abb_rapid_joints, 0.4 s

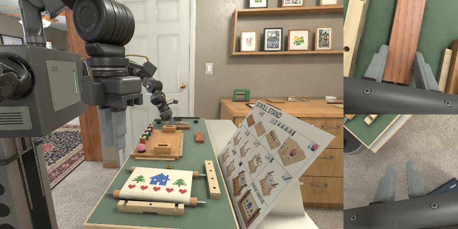R joints 147 54 -134 125 -79 29 -81, 400 -399 264, -1 0 -100, 79 -61 0, 18. L joints 98 59 -123 106 -38 -21 -59, 573 403 34, 50 -7 -86, -14 -99 0, 39. Torso joints 713. Base. Camera 490 -741 399, 5 97 -24, 100 -6 -1
T_ROB_R: MoveAbsJ [147.3,54.4,-133.7,124.8,-78.8,28.5,-81.5], vmax, fine, tool0;
T_ROB_R: g_MoveTo 17.8;
T_ROB_L: MoveAbsJ [97.7,59.5,-123.2,106.4,-37.9,-20.7,-58.9], vmax, fine, tool0;
T_ROB_L: g_MoveTo 39.0;
Set_torso [713.0];
Set_base [0.0,0.0,0.0];

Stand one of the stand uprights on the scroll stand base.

T_ROB_R: MoveAbsJ [147.4,54.4,-133.7,124.7,-78.8,28.6,-81.6], vmax, fine, tool0;
T_ROB_L: MoveAbsJ [102.1,60.2,-123.1,107.4,-41.4,-16.0,-53.0], vmax, fine, tool0;
T_ROB_L: g_MoveTo 0.0;
